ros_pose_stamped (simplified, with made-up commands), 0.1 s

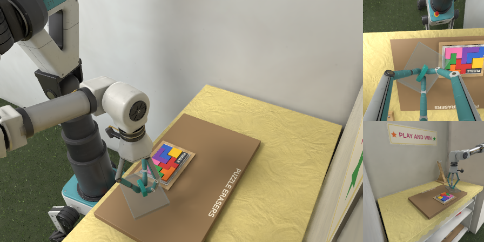R 438 -233 80, 0 0 -100, 63 78 0, 13, tips 0 -15 199, 10 7 198, -11 6 199. Camera 785 -675 800, -33 67 -66, 91 41 -4
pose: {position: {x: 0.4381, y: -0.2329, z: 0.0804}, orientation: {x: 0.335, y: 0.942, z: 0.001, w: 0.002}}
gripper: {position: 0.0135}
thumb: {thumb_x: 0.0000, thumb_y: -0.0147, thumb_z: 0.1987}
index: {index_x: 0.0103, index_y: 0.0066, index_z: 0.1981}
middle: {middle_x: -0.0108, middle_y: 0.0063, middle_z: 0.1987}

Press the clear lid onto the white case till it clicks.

pose: {position: {x: 0.4374, y: -0.1829, z: 0.0831}, orientation: {x: 0.500, y: 0.866, z: 0.001, w: 0.001}}
gripper: {position: 0.0000}
thumb: {thumb_x: 0.0000, thumb_y: -0.0025, thumb_z: 0.1949}
index: {index_x: 0.0000, index_y: -0.0022, index_z: 0.1934}
middle: {middle_x: 0.0002, middle_y: -0.0031, middle_z: 0.1937}
